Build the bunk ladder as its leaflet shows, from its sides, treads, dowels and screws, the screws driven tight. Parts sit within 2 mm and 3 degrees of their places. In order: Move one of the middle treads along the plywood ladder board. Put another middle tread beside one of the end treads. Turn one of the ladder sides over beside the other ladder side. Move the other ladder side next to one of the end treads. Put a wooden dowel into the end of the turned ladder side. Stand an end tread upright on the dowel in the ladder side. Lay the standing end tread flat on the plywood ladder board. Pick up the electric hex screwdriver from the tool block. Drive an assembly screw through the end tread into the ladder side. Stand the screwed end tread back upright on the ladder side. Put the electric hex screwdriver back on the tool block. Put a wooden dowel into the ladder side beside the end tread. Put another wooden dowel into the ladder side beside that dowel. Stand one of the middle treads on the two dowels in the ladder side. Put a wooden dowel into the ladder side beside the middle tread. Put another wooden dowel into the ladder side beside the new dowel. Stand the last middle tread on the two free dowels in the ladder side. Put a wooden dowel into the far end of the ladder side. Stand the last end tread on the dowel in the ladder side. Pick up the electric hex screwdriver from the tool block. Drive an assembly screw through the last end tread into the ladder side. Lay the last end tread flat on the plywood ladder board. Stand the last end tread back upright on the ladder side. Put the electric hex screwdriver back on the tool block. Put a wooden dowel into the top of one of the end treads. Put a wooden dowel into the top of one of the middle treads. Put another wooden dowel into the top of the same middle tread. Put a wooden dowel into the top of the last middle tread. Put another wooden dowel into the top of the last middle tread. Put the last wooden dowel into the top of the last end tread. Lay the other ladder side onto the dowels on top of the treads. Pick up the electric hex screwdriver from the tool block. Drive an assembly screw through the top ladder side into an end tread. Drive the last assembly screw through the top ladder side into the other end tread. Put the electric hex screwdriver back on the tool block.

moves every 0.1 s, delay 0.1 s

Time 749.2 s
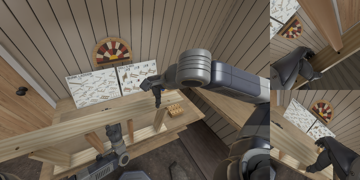C546 R520586321500600500463500593088t515495624i521598625m504599625r488599622l473597606e606556297 L470602302500400499540501408063t515492625i520415625m503415625r487415621l473420609e422635239 E496545

R500510498 L499502499
R499513498 L499504499
R499516499 L499505499500501499500
R500517499 L498505499
R500516499 L498504498
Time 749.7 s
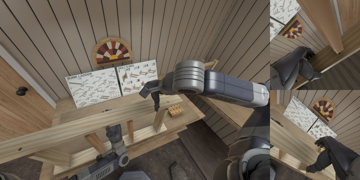C546 R520595322500600500463500593088t515495624i521598625m504599625r488599622l473597606e606561297 L469606303500400499539500408063t515492625i520415625m503415625r487415621l473420609e423635239 E496545

R500516498 L499503498t503437474m502520497
R500516498 L499502499
R500514498e501505499 L499500499
R499512498
R499508499
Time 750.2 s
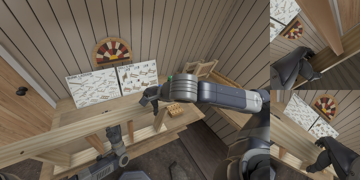C546 R519603321500600500463500593088t515495624i521598625m504599625r488599622l473597606e607565296 L469607303500400499539501408063t513492625i521415625m504414626r488414621l473420609e423635239 E496545

R500505499
hold
hold
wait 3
R499499498 Lt507438474m500521496r500510499
hold
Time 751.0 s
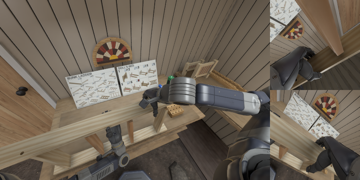C546 R519604321500600500463500593088t515495624i521598625m504599625r488599622l473597606e607566296 L469607303500400499539501408063t513492624i521415625m504414626r488414621l473420609e423635239 E496545

hold
hold
Rt500507500i500493500m500495500r500496500l500495502
hold
Rt500506500i500494500m500495500r500496500l500495502
Rt500506500i500501500m500495500r500495500l500494501
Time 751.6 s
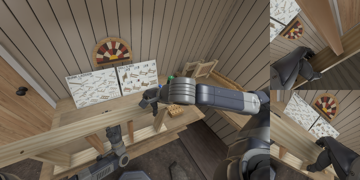C546 R519604321500600500463500593077t515501624i521593625m504594625r488595622l473591609e607566296 L469607303500400499539501408063t514492625i520415625m503414626r487414621l473420609e423635239 E496545

Rt500506500m500495500l499496500
Rt500506500m500495500r500495500l499497500
Rt500506500m500501500r500495500l499501499
Rt500505500l499503498
Rt501512500i500492501m500496500r500499500l499506498
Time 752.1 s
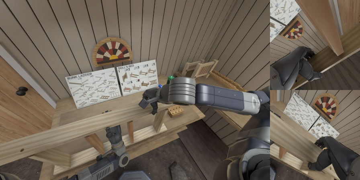C546 R519604321500600500463500593070t515508624i521594625m504591625r488589622l473582611e607566296 L469607303500400499538501408063t514492625i520415625m503414626r487415621l473420609e423635240 E496545

R500500499500501500500t503536493i500478500m500488499r500495500
Rt506556480i500467497m500482498r500492500
Rt507560475i499466496m500480497r500490500
Rt507561473i499464494m500478496l500502499
Rm500477496l500500499
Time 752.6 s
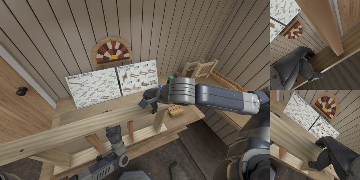C546 R519604321500600500463500593063t515512624i521590626m504590625r488590622l473585610e607566296 L469607303500400499539500408063t514492625i520415625m503414626r487415621l473420609e423635239 E496545

Rl499500499 Lt507438474
Rt507560472l499502498
L500499498500500499500
hold
hold
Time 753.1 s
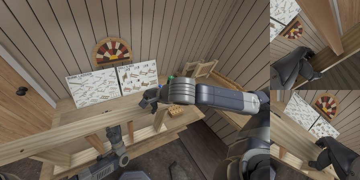C546 R519604321500600500463500593063t515512625i521590626m504590625r488590622l473584609e607566296 L469607303499400499539500408063t515492625i520415625m503414626r487415621l473420609e423635239 E496545

R500499498
R500500498 L499499499500501499500
R500501497501502499500 L499500499
L500501499500501499500
R500500498 L500501498
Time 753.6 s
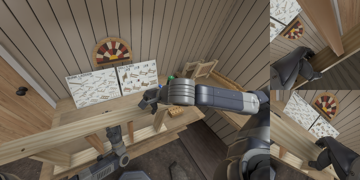C546 R520604321501600500464500593063t515512625i521590626m504590625r488590622l472585609e607565297 L469608303498400499538500408063t515492625i520414625m503414626r487415621l473420609e424635239 E496545

R500500498500501500500 L500500498500501499500
hold
hold
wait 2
R500500499 L499498498500501500500
hold
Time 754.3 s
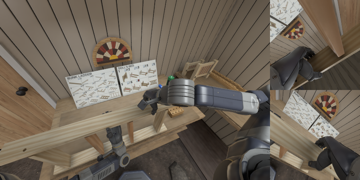C546 R520605321501600500464501593063t515512625i521590626m504590625r488590622l472585609e607565297 L468609303498400499537500407063t515492625i520414625m503414626r487415621l473420609e424635239 E496545

R500501499500501500500 L500499499
hold
R500501499 L500499498
R500502498 L500500498
R500502498 L500501498
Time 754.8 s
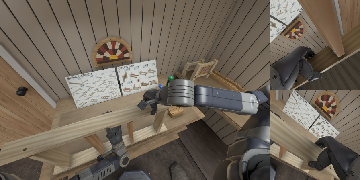C546 R520606320501600499464501593063t515512625i521590626m504590625r488590622l472585609e607566297 L469609303498400499537500407063t515492625i520414625m503414626r487415621l473420609e424635239 E496545

R500502499 L500501499
R500503499 L500502499
R500503499 L500503498
R500503499 L500503498
R500504499 L499505499
